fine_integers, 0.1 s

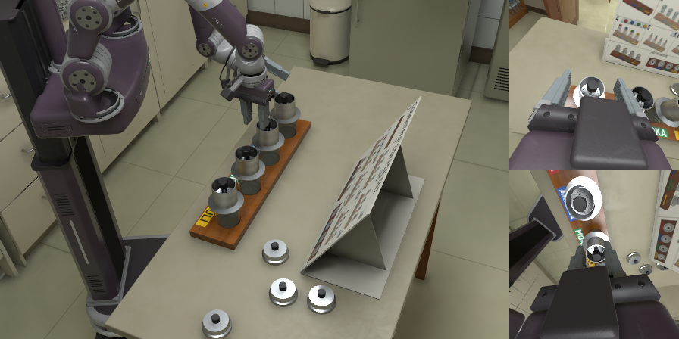R 444 -180 212, 0 0 -100, 86 -52 0, 36. L 510 8 189, 83 -34 -45, -38 -92 0, 82. Base. Camera 482 -1380 1137, -3 74 -67, 100 -2 -7
44399,-18039,21212,27354,15420,-23,3623,50983,846,18885,24614,-4886,15220,8168,0,0,0

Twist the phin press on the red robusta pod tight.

44386,-18036,21315,24092,20152,-26,3623,52225,375,17888,24625,-4900,15203,8168,2,-4,3
